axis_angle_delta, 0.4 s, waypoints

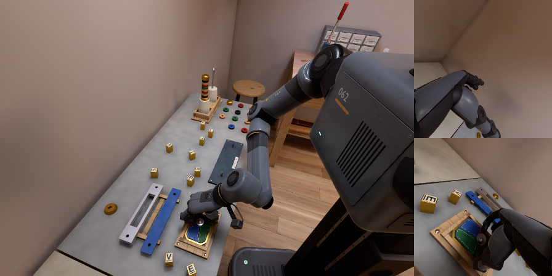R 411 -7 887, 0 -1 -100, 99 -12 0, 21, tips 17 20 107, 26 71 109, 6 44 70, -13 41 63. L 518 308 1289, 45 -88 -16, -86 -47 19, 96, tips 17 13 122, 29 -106 123, 6 -107 125, -18 -107 121. Base. Camera 406 326 1519, 0 -76 -65, -100 -4 5

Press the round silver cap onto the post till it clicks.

right position: 0.0 0.0 0.0; gripper: 3.8; thumb: 0.0 -1.2 0.9; index: 0.0 1.3 0.7; middle: 0.0 0.0 0.3; ring: 0.0 -0.1 0.3
left position: 0.0 0.0 0.0
base: 0.0 0.0 0.0
